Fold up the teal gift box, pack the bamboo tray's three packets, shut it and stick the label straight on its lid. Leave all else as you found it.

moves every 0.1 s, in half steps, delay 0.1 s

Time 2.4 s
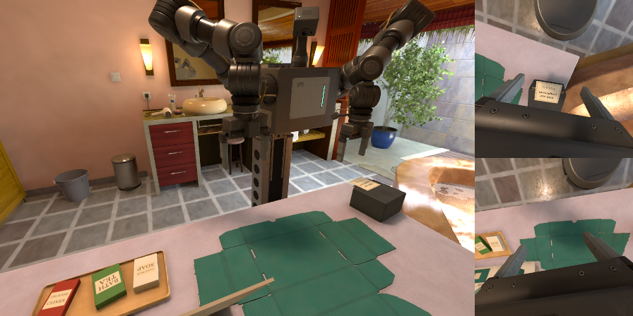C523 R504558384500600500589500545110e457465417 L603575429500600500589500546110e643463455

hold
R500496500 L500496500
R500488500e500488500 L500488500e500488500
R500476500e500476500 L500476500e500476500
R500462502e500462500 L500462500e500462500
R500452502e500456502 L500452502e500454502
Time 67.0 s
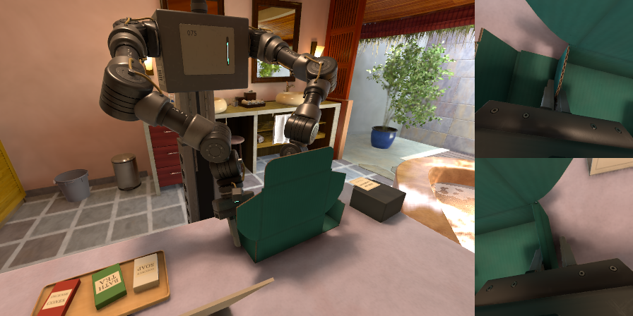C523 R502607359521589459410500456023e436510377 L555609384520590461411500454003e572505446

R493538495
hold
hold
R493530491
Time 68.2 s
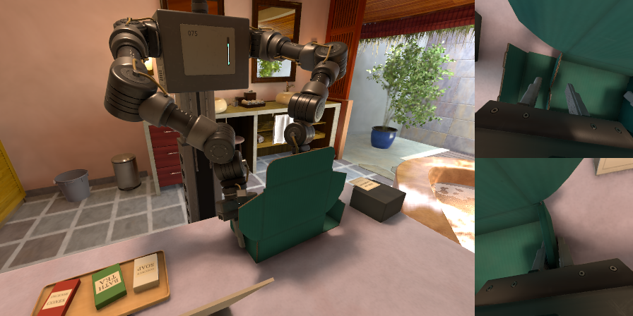C523 R505607359521589460411500454017e437510377 L554593387514594470411499455055e579491445

R500510500498500500496 L543476546502506530540
R500510500500500500496 L540486539500506526527
R500510500 L530492528499504518500
R500510500498500498497 L514496516499504510500
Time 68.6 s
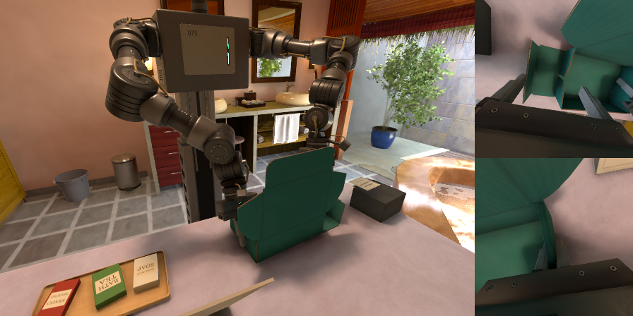C523 R504608359520589460411500455009e438510378 L561586396496596473411484458110e593487458

hold
L502500502500500502500
hold
hold
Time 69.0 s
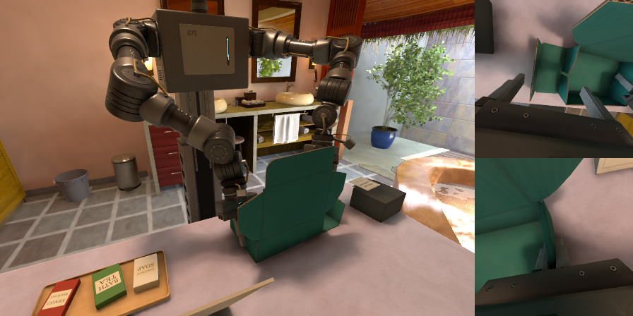C523 R504608359520589460411500454009e438510378 L563586398491596472411480460110e597487462

hold
hold
L501504496
L504504497
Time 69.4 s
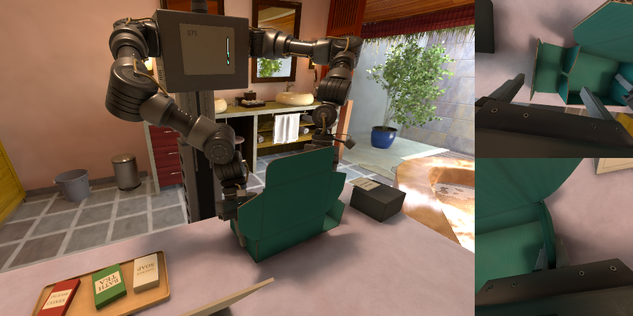C523 R504608359520589460411500454009e438510378 L563586398491596472411480459110e597487462

L504504497
hold
hold
hold
L496532499500500502500
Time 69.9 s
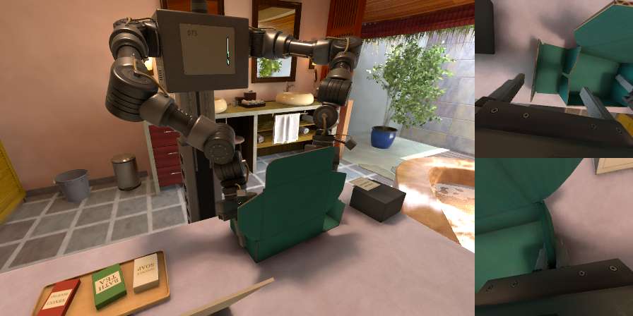C523 R504608359520589460411500454009e438510378 L563586398491596472411480459110e597487462

L491566495498500502500
L482598490
L476602485500500498500
L478584487501500496500
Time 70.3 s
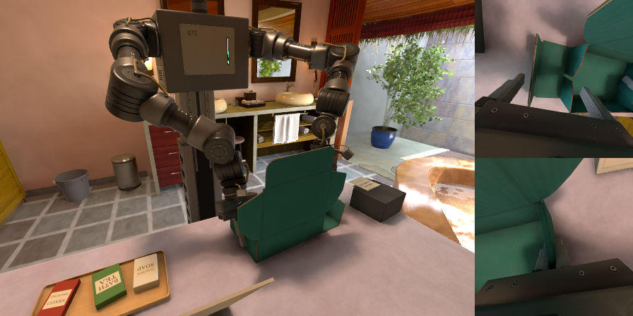C523 R504608359520589460411500454009e438510378 L562596397490595472411479460110e594494461

L482554490503500495500
L482524490
L480506489e481502483
L480496489498500502500e492494489
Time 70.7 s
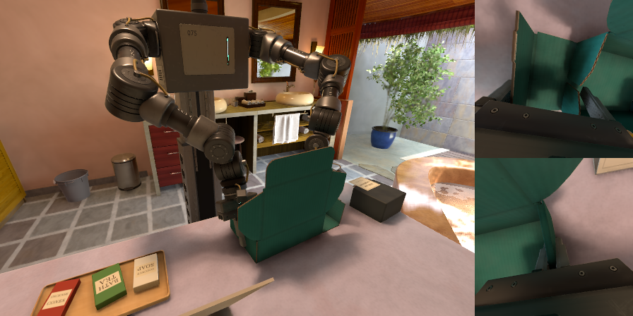C523 R504608359520589460411500454009e438510378 L558608395493596474411482459110e586503455

L484484490497500505500
R500510500 L482468490495502509500
L478454489495502509500
R500510500 L472448486495502509500
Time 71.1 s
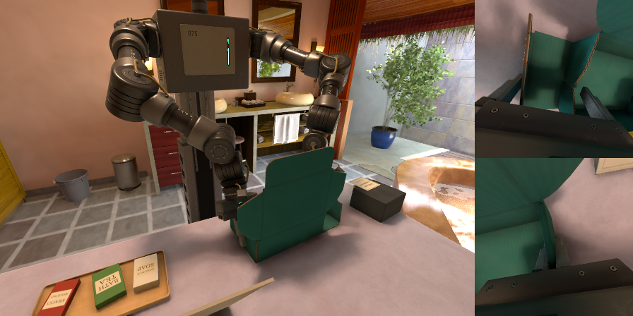C523 R504608359520589459411499455009e438511378 L557605395493596473411482459110e587501455

L469448484
L491472493499502504500
L515506506500500500500
R502510500 L530546514502500498500
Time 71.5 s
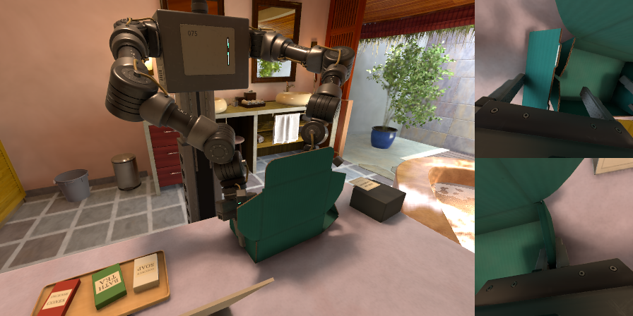C523 R504608359520589459411499455009e438511378 L554597393490596472411479460110e589495455

L524566513502498498500
L504552501500500500500
L487520492499500504500
L478482485494502511500
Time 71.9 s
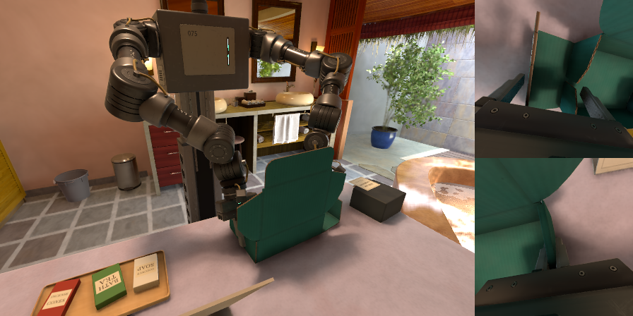C523 R504608359520589460411499455009e437511378 L558607395492596473411481459110e588502456

L476460487490504518500
L472446488487506522500
L465444485488508526500
L459450482488508526500e523484521
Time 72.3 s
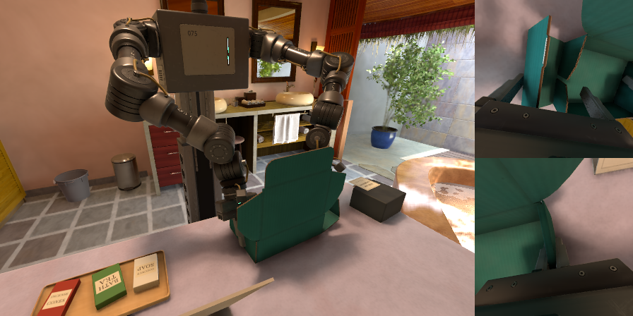C523 R504608359520589459411499455009e438511378 L554599393482593468413469462110e593499461

L459454480488508526500
L459460480486506526500
L465466483486506528488
L476476489486508530500
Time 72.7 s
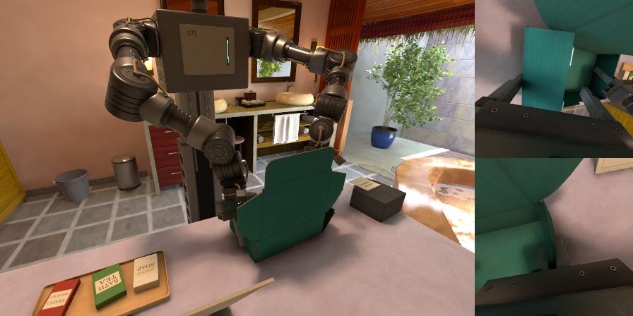C523 R504608359520589460411500455009e438510378 L547592390467587462417455469110e595498463

L489482494486508530466
L504496499489504520500
L514506502494502511462
L519516505
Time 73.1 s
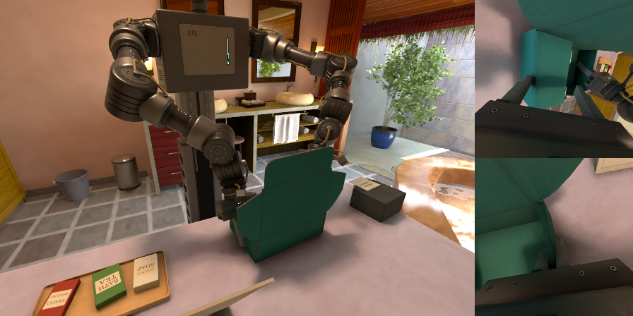C523 R504608359520589460411500455009e437510378 L545588390451576457425438477070e598502470

L514516502
L510512501
hold
hold
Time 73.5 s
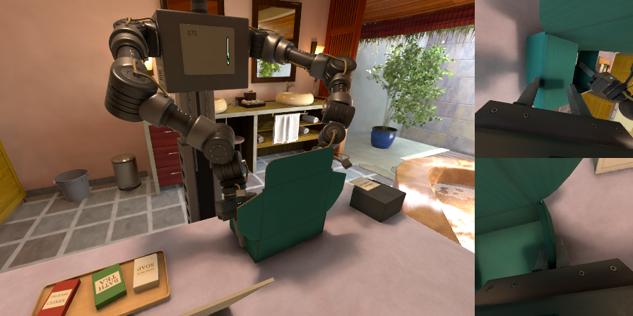C523 R504608359520589460411500455009e438510378 L548590390450575457426437477054e598503471

L500502500500500500495
hold
hold
hold
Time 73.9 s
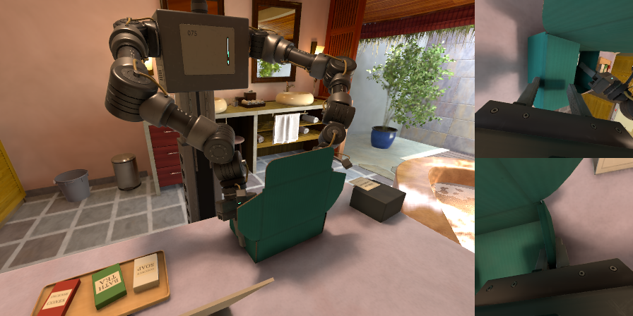C523 R504608359520589460411499455009e438510378 L548591390450575456426437477053e598503471

L502502498502500498496
L505508491502496484500
L510514486502494469494
L510520482500490462500
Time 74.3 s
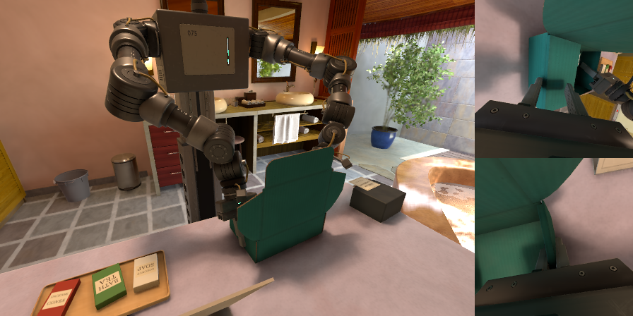C523 R504608359520589460411499454009e438510378 L548591390453577457424440476045e598502470

L512524482502490457495
L512528482502488457500
L512532482504486459493
L512538484504484459500
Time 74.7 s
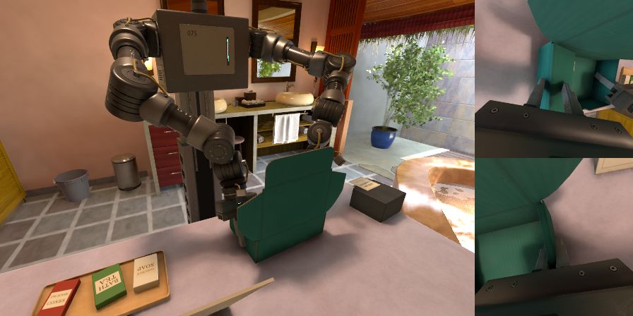C523 R504608359520589460411500455009e438511378 L550595387478586455412462471034e594501463

L512544482504484459494e439514442
Re504502501 L514550486504484459495e431522443
L516554488505484463500
L528542496504486473500
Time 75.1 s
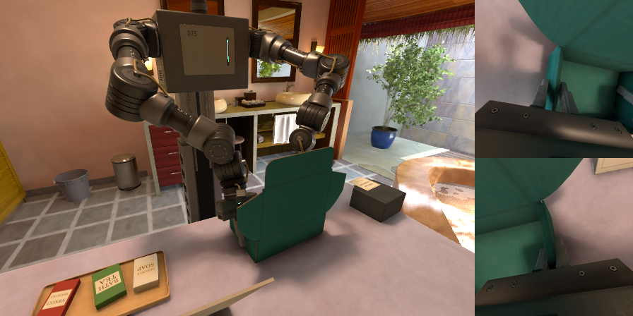C523 R504608359520589460411500455009e439510378 L552602385509589456409490460022e580504451

L538522509504490483500
L543502516
L539498515503498495500
R493510495498500500500 L530502510
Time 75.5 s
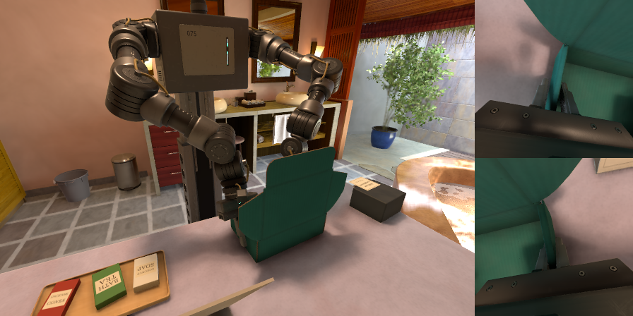C523 R505608359521589460411501455009e439510378 L555605385519589458411498455023e578505450

L519512505
L515522504
L515530504501498496500
L513536504
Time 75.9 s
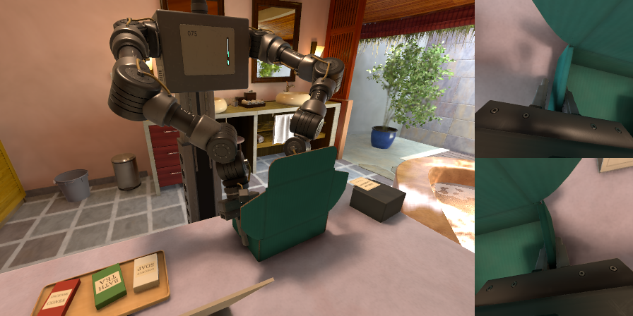C523 R506608360520589460411500455009e440510378 L557606386519589458411498455023e579505451

R487510492 L510540503
L510538503
hold
hold
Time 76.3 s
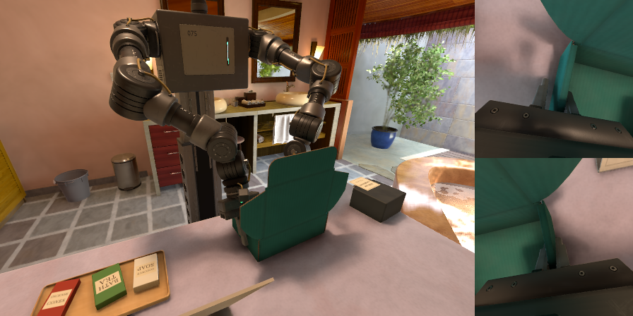C523 R506608360520589460410500455009e440510378 L557608386519590460411499455023e578507450

hold
L512528498
R491508493 L510520497
R497504496 L506508497
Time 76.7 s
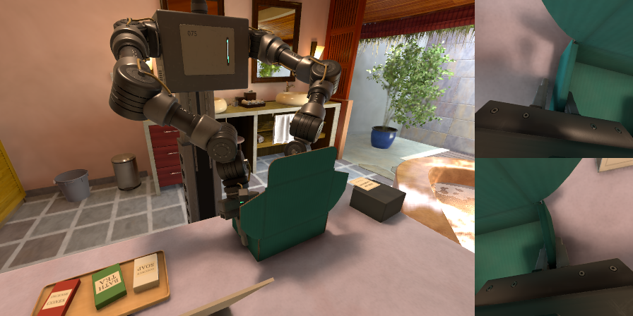C523 R506608360520589460410500455009e440510378 L557609387518591462411499455023e577507450

R491500493 L491500493
R468500488 L468500487
R458500488 L460502486
R469500492 L471504492
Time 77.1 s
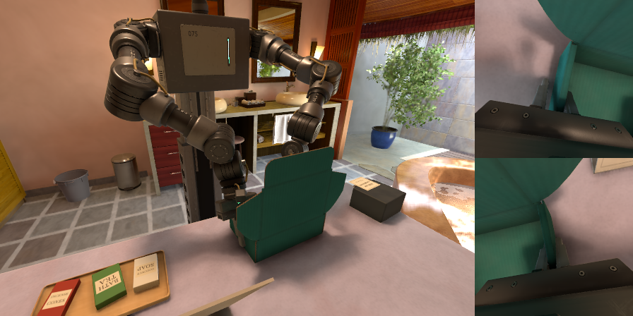C523 R502608359520589459410500455009e437510377 L554608385519590461411499455022e576507449

hold
hold
hold
hold
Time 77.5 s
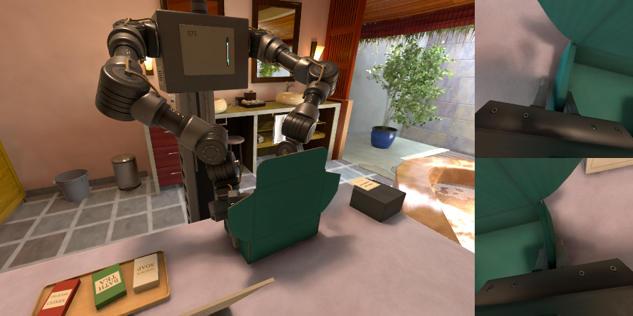C523 R500607358520589459411500455009e434509376 L551608384520589460411500455022e574508448

R502496500500498500519 L497494494498500498504
R502490500 L493476491498502498500
L493438491
R500494500498500498510 L498408498e523438491
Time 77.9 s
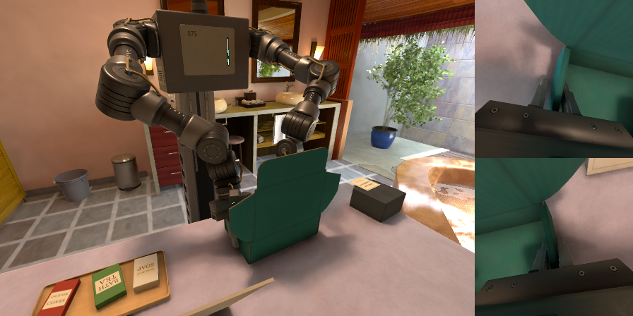C523 R500606358520589460411500454023e434509376 L550605383520589459410500456026e574507448

R498494500 L504394501500502500500
R496484501500502500500 L511406506500506500500
R496450501 L518430514500518502500
R498414498500502500540 L525452519503530504500
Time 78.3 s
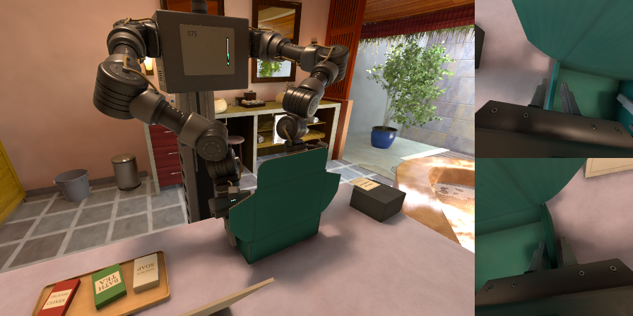C523 R500603358520589459411500455026e433507374 L552585384518589458408500460026e582492448

R489400496500500500540 L528468524503538504500
R474412490500500500537 L528472524501540504500
R441452480502502502500 L526472527501542504500
R411490473504504501500e425480483 L526470523501542506500
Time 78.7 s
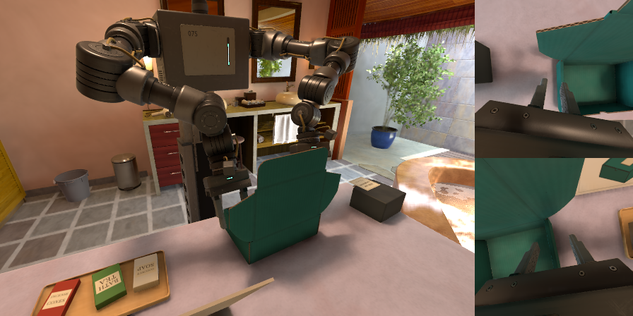C523 R495586356520589459410500455067e426497370 L557579389504590456401498485026e594486458

R392514467507506503500e407490485 L526472525503542506500
R390518467e404494492 L524474525503542506500
R390520467504506501500e400496496 L526474527503542504500
R388520468504506501500 L528472528501542504500
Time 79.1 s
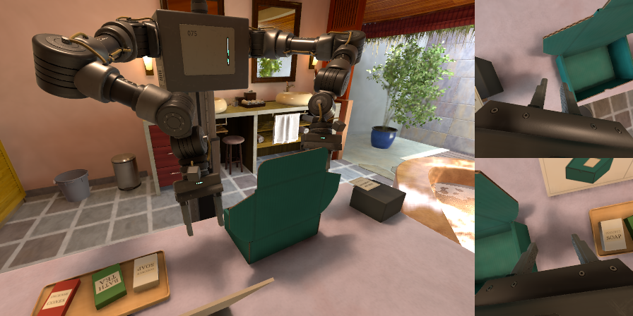C523 R474589350518590461409500459067e407495368 L562574394489590458401494514026e602481467

R392520467507506503500 L528472528501542504500
R390520467 L526474527501540506500
R403518470504504501500 L516482516501526504500
R415516474504504501500
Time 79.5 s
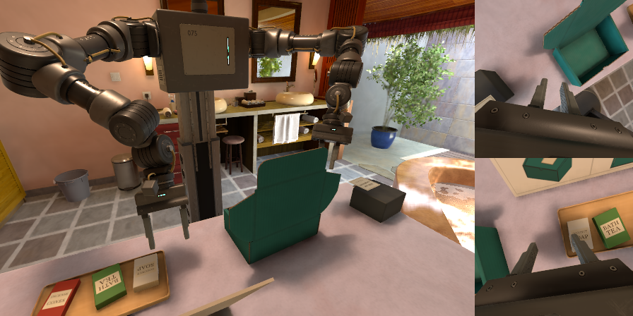C523 R456593345515592464408500461067e394495369 L567569398478590462407492536026e606477473

R439510481
R456508488502502502500
R479504495
R494502499
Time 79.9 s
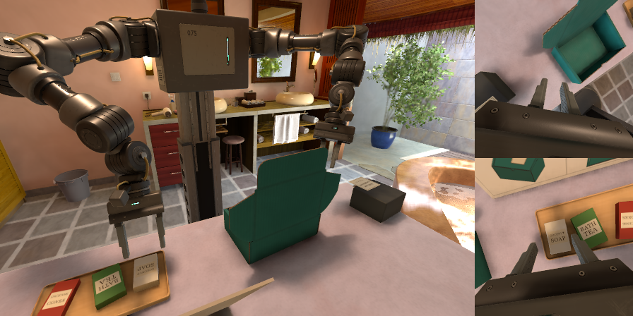C523 R444595341514593465407500463067e383494371 L567569398476590463408492538026e606476474

R500500500
hold
hold
hold
hold
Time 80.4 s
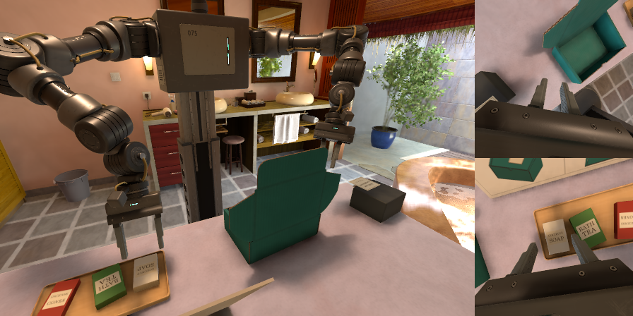C523 R444595341514593465407500463067e383494371 L567569398477590463408491538026e606476474

R500498502 L498498502
hold
hold
hold
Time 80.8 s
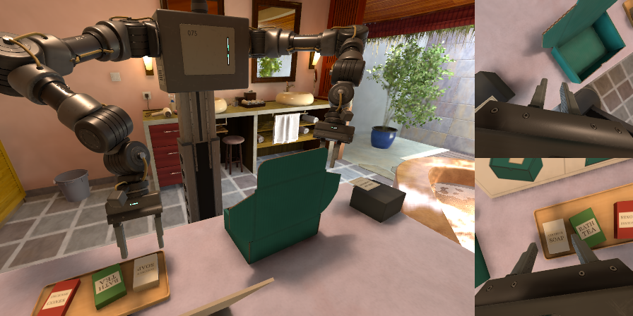C523 R444594341514593465407500463067e382494371 L567569399476590463408491538026e606476474

R498518498500500500503
R498536498
R496550499500498500500
R498548498e514522502
R498548498e516522502
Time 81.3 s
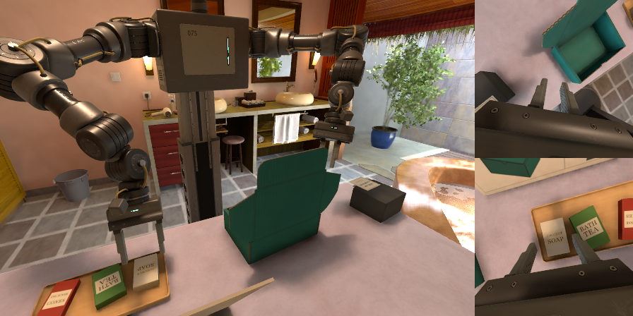C523 R444600341514593465407500463070e383498372 L567569399477590463408491538026e606476474

R500544498e513524504
R500528500
R498512500
hold
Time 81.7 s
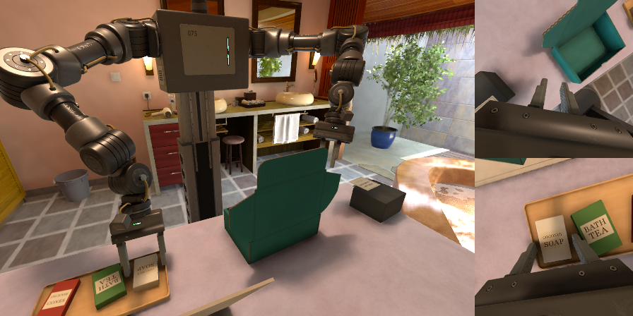C523 R443608341514593465407500462070e386502372 L567568399477590463408492538026e606476474

R498508500500500502497
hold
hold
hold
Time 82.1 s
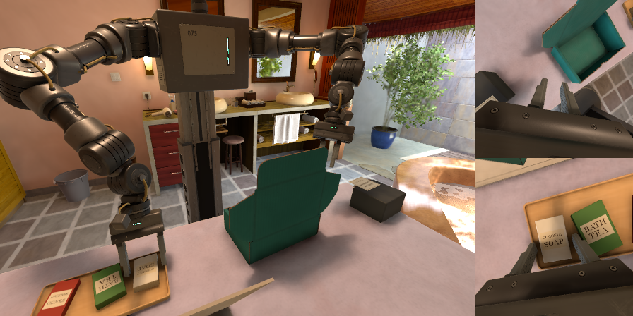C523 R443608341515593465407501462070e385502372 L567568399477590463408492538026e606476474

R498506500500500502497
hold
R496506501500500502497
hold
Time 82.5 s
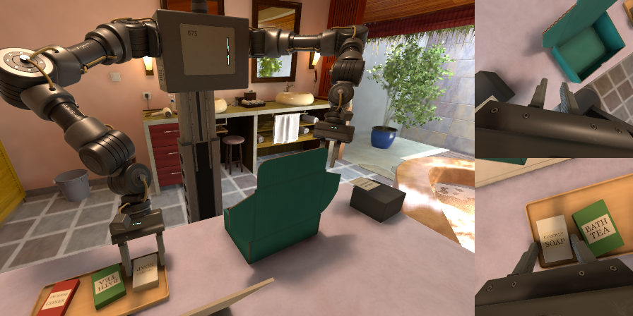C523 R444608341515593465407501462064e385502372 L567568399477590463408492538026e606476474

R496506501499500504497
hold
R496508501500500502497
hold
